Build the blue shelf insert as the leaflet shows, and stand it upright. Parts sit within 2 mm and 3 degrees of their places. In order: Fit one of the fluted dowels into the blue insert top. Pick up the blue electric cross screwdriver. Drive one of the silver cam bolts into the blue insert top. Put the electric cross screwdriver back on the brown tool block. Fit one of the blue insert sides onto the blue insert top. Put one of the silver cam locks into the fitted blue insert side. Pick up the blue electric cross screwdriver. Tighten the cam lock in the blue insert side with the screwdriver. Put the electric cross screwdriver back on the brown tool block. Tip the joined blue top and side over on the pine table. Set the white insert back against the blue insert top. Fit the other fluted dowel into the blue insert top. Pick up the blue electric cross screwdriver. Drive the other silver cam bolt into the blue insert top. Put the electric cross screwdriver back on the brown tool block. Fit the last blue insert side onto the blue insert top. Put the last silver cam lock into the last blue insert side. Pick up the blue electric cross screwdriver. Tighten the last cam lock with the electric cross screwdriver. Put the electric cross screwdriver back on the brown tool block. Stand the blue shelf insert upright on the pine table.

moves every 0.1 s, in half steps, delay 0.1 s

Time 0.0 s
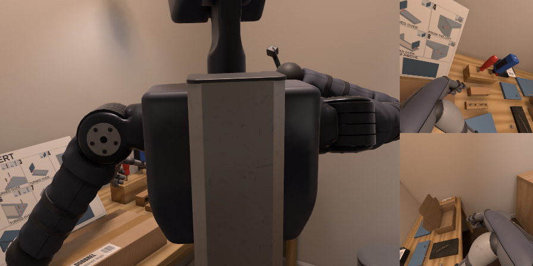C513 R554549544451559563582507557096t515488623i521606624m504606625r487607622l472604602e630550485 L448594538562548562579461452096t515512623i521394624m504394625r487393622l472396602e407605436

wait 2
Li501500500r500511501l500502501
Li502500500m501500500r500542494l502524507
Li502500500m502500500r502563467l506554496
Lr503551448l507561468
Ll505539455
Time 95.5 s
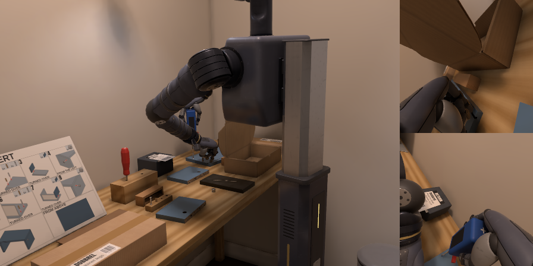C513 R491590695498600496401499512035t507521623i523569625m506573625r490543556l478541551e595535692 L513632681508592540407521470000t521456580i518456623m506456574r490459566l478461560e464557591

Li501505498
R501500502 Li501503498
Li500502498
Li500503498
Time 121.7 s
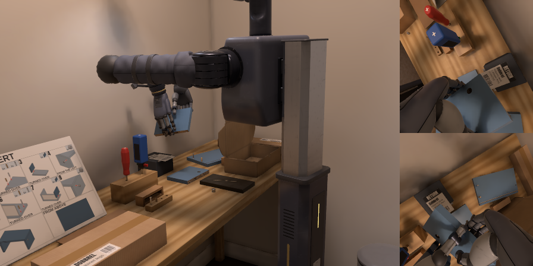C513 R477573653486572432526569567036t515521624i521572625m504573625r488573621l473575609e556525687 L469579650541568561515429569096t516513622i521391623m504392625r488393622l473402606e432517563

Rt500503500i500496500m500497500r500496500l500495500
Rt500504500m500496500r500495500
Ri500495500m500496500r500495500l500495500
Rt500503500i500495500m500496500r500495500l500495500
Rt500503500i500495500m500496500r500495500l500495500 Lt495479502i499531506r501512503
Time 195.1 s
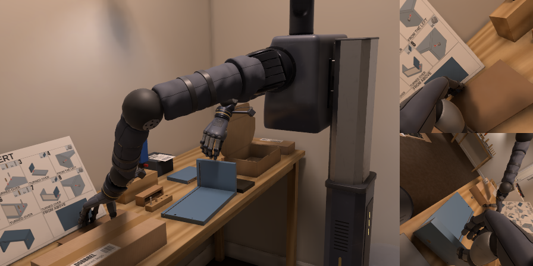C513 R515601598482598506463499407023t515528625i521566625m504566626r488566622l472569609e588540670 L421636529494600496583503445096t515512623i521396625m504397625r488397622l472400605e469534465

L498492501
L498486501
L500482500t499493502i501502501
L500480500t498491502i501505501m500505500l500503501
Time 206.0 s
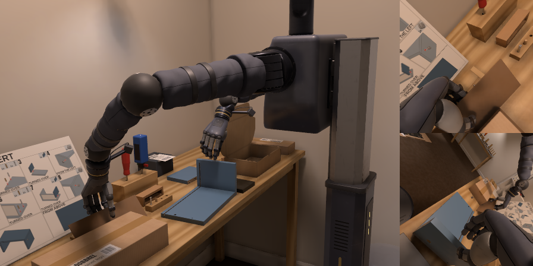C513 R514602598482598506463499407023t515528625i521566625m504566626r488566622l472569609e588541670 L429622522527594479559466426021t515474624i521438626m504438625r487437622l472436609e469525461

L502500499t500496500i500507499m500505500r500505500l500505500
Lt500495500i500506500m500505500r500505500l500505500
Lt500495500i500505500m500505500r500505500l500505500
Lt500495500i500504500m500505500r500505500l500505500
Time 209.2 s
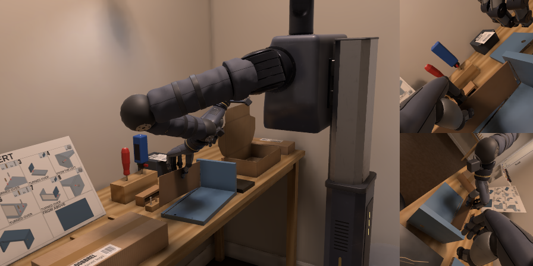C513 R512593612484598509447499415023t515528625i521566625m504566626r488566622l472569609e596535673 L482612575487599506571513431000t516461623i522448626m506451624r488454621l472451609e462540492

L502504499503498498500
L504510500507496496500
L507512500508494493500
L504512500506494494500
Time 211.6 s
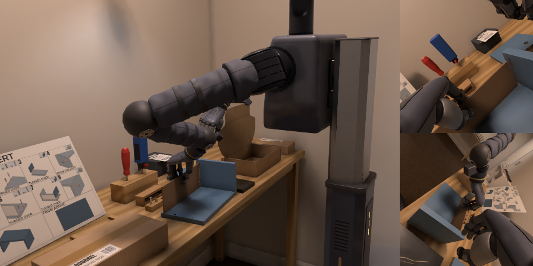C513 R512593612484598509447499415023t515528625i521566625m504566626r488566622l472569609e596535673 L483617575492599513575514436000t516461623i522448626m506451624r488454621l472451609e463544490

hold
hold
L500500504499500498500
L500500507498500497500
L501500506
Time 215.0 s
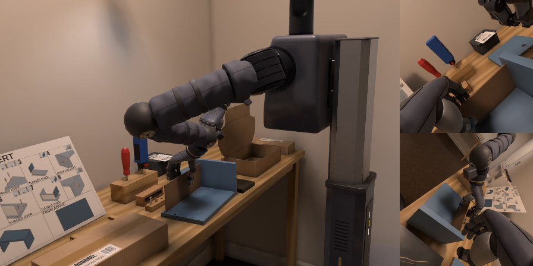C513 R512593612484598509447499415023t515528625i521566625m504566626r488566622l472569609e596535673 L484617579493599512576513436031t515477625i521430625m506432625r488432622l472429609e463546494

L499500498r499499500
L499488498
L500468500e492478498
L500452500e488466500
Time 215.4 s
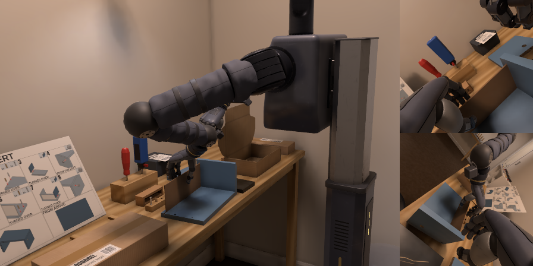C513 R512593612484598509447499415023t515528625i521566625m504566626r488566622l472569609e596535673 L484616578493599512576513436030t515475624i521430625m504430625r487430622l473428610e463545493

L500446500e491470496
L500458500e494480494
L500480500
hold
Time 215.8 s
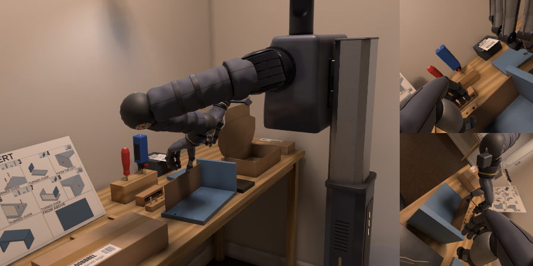C513 R512593612484598509447499415023t515528625i521566625m504566626r488566622l472569609e596535673 L484606578493599512576513436030t515475624i521430625m504430625r487430622l473428610e462539493

hold
hold
L502500499t500504501i499495502m500504498r500501500
Lt500515502i498483502m500516487r501512493l501506498
Lt500527500i496473500m501526467r502526476l505524488
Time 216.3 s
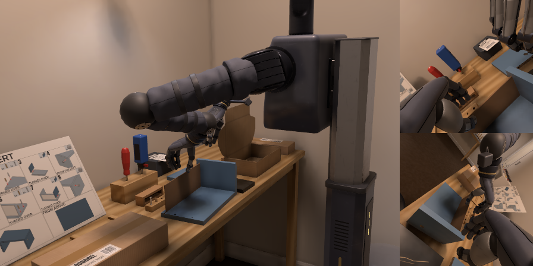C513 R512593612484598509447499415023t515528625i521566625m504566626r488566622l472569609e596535673 L484606578493599512576513436033t515477625i521427627m504433624r487431621l473428610e462539493

Lt500531498i495472497m502519462r503528455l507533469
Lt500523497i496481496m501508469r502517458l504523459
Lm501501481r501504474l501509468
Ll500501483
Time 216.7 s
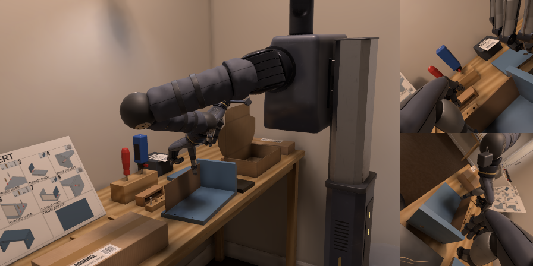C513 R512593612484598509447499415023t515528625i521566625m504566626r488566622l472569609e596535673 L484606578493599512576513436069t515510624i516397625m506456581r490461574l479462572e462539493

Lr500499495
Lr500499496l501500495
Rt500496501i500506502m500503500r500499499 Lm500500499l500499497
Rt500484502i501519503m500513502r501488493l502495499
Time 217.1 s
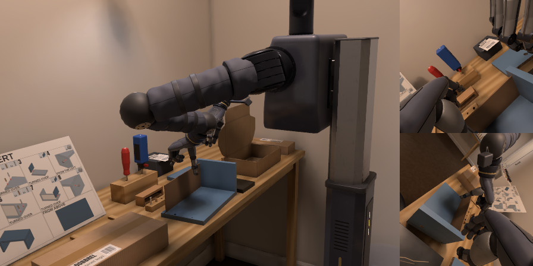C513 R512593612484598509447499415023t515528625i521566625m504566626r488566622l472569609e596535673 L484606578493599512576513436070t515512623i515399625m506456575r490460567l479462561e462539493

Rt500470501i502528502m501527502r502477476l506478487
Rt500466498i502532497m502531500r502475457l508469468
Rt500475496m502527498r502488458l505477459
Rr501497471l502492467
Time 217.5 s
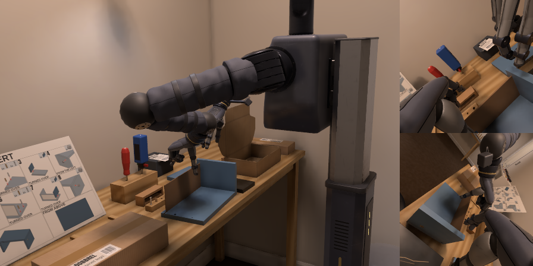C513 R512593612484598509447499415087t515496625i523600626m505595627r490539587l479540587e596535673 L484606578493599512576513436070t515512623i515399625m506456574r490460566l479461560e462539493

Rr500500490l500501484
Rr500500498l500502492
Rr500500498l500501497
Rr500501497l500500498
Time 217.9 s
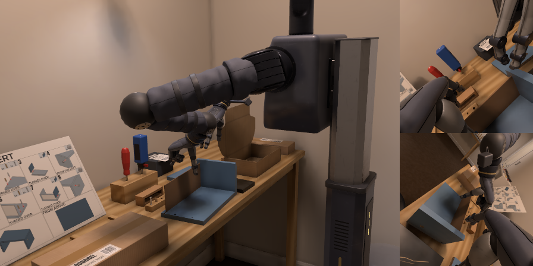C513 R512593612484598509447499415096t515488623i523604625m506606626r490539569l479539561e596535673 L484606578493599512576513436070t515512623i515399625m506456574r490460566l479461560e462539493

Rr500500498l500500499
Rr500500499
R488496503498506501500t500511502i500494501m500495500 L500496500t500495501i500505500
R451482512495524503500t500517502i500488501m500489500 L498482501t500489501i500511500
R416470519491542505500t500515501m500489500 L493472500499500498500t500486501
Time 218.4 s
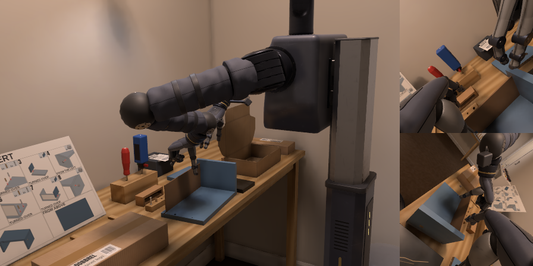C513 R511592612484598509446498416096t515490623i523602625m506605626r490540567l479539560e595535673 L484606578493599512576513436068t515511623i515401626m506456574r490460566l479461560e462539493

R401464521490548503500t500510500m500489500 L480472498497498499500t500487500
R404464519489548502500t500503500i500494499m500490500 L468480498494494501500t500488500i500508499
R405464516489548502500t500502500i500498500m500495500e443496485 L461498497491492501500t500487500i500512500
R404464514489550502500i500498500m500496500e435492480 L458512499491494501500t500487500i500513500
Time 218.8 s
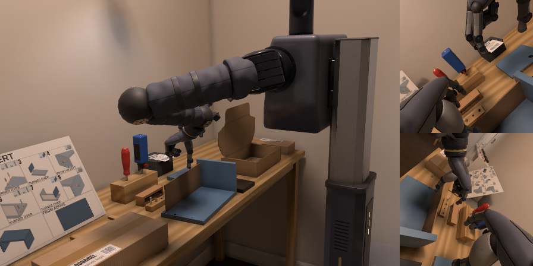C513 R492585616484599507422492438069t515506625i523591626m506590626r490540566l479539560e585535670 L480601578493599510577512437045t515494624i515412625m506456574r490460566l479461560e461535491

R402462511489552502500i500501500m500499500 L459522496492494502500t500489500i500512500
R401462509488554500500t500510500i500496500m500495499r500501498l500500499 L460528495492494502500t500491500i500512500
R399464506490556499500t500501500i500498500m500500499r500501500l501500500 L464530493491496501500t500492500i500512500e499496505
R404468503490556499500t500507500i500498500m500496500r500500499l500500499 L468532489489498502500t500491500i500505500
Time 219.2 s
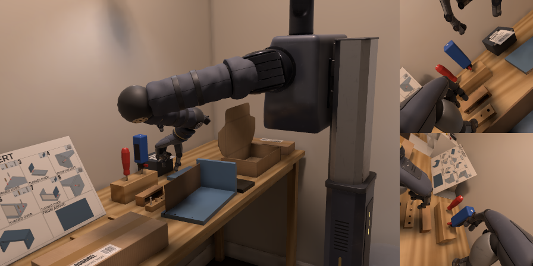C513 R471578619486599504404488473064t515508625i523588626m506586626r490540566l479539559e570534665 L472605577491600503580509441023t515480624i515428625m506456574r490460566l479461560e461535491

R412476496491556496500t500495499m500502500r500500501l500500501 L472534484490498503500t500498500i500503500
R424486489493556492500 L477536481492498502500t501489497i501513496m500500499r500500498l500500498
R437500479495556491500t500495500 L476538479489498502500t500496500i500502500m499500500r500500499l500500499
R449512472497556490500 L477538481488496500500t501489497i501509497m500500499r500500499
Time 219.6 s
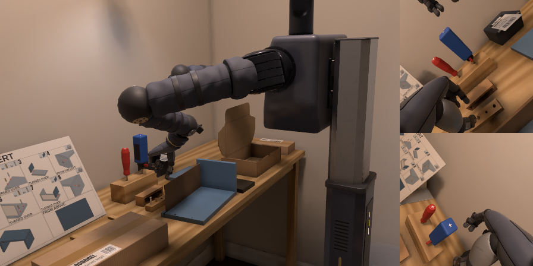C513 R452573618491600501402491515062t515509624i523587626m506586625r490540566l479539560e552532652 L465612574490599496581505441011t515473624i516437625m506456574r490460566l478461560e461535492

R458520467498556489500e433488417 L477536484488494500500t499504501i499495502m500500501
R467522468498548489500e442482420 L479532487488494500500t500498500i500502500m501500500
R483512480500528496500e468486454 L487518494t499505502i499494502m500500501r500500501
Lt500502501
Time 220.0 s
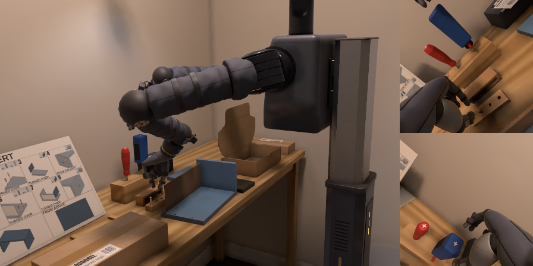C513 R442576612499600500415500552065t515507625i523587626m506587625r490540566l479539560e537530635 L460620570491599486583500444006t515469623i516440625m506456574r490460565l478461559e461538493

L503498501
hold
hold
hold
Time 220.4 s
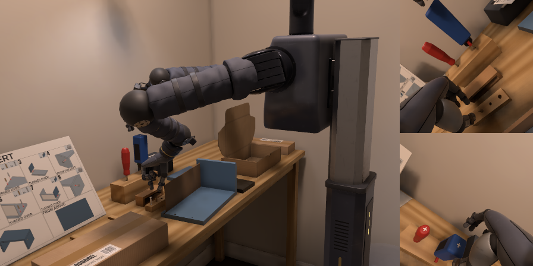C513 R442576611499600500417500556065t515507625i523587626m506587625r490540566l479539560e536529634 L460621570491598486583500444009t515470624i515437625m506456575r490460566l478461559e461538493

R497502499
hold
R500500500
hold
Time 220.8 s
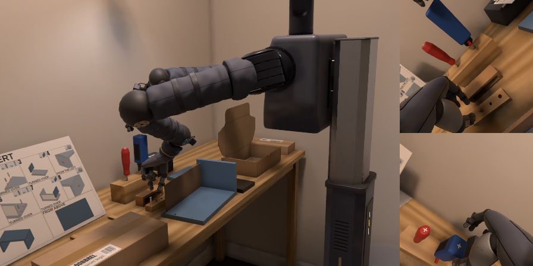C513 R442577611499600500417500556065t515507625i523587626m506587625r490540566l479539560e536530633 L460621570491599486583500444009t515470624i515437626m506456575r490460566l478461559e461538493

hold
R502524499t500502499i500498499m500498500 L500514500
R506550499503502501500t500508500i500498500m500496500r500500499l500500499 L501526502
R504562500t500502500m500498500 L501530502500498500500
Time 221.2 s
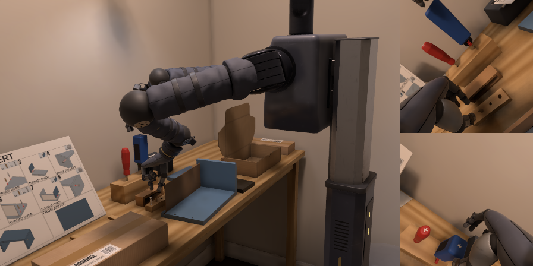C513 R442578611499600500417499555064t515507624i523586626m506586625r490540566l479539560e536531633 L460622570491599486583500444009t515470624i515437626m506456575r490460566l478461559e461538493

R500560500 L498528501e502510511
R500560500 L500522500
R503558501r500500501 L500518500
R502546499 L502516499
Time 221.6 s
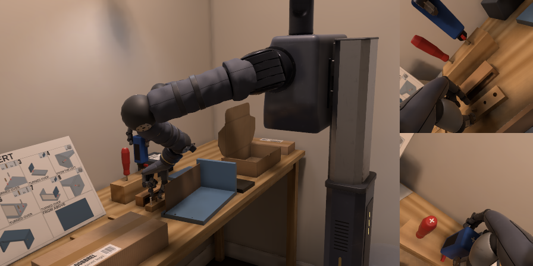C513 R442592611499600501417499556059t515510624i523585626m506584625r490540565l479539559e536538631 L459628570491599486584500445009t515470624i515437626m506456575r490460566l478461559e462541495

R500532500 L500514500
R500514500 L500510500
hold
hold
